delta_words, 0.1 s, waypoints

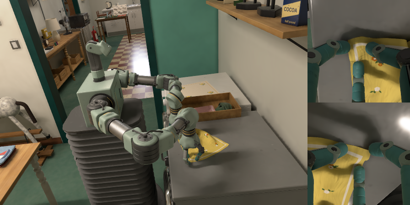R 79 787 889, 0 100 0, -100 0 5, 35, tips 0 -26 146, 21 12 146, -22 14 146. L 40 786 1088, 1 100 0, 75 0 66, 26, tips 0 20 147, 19 -11 147, -19 -11 147. Base. Camera 1652, -6 46 89, 99 13 0

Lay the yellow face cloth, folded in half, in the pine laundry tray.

R right 1 down 2 away 5 cw 1 close 7t500504500i496498500m503497500 L right 5 down 2 near 1 tipaway 0 close 9t500495500i495503500m504503500 B500500500
